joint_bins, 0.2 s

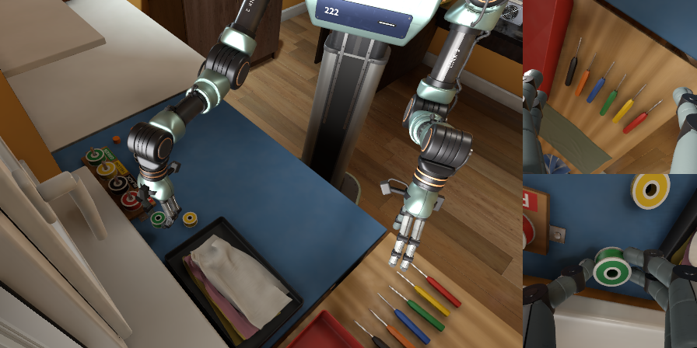R joints 37 9 59 7 -86 -89, 639 -320 74, 16 -2 -99, 10 100 0, 29, tips 0 -23 145, 12 21 146, -12 25 147. L joints 10 0 113 0 -99 0, 534 236 164, 40 0 -92, -92 0 -40, 126, tips 0 75 145, 12 -74 147, -12 -74 147. Torso joints 734. Base. Camera 1006 56 837, -61 -19 -77, -36 93 5

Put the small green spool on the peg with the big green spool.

111 137 162 134 107 150 28 128 130 128 128 127 127 128 127 127 128 128 128 128 128 128 255 128 128 128 128 128 128 128 128 128 128 128 128 128
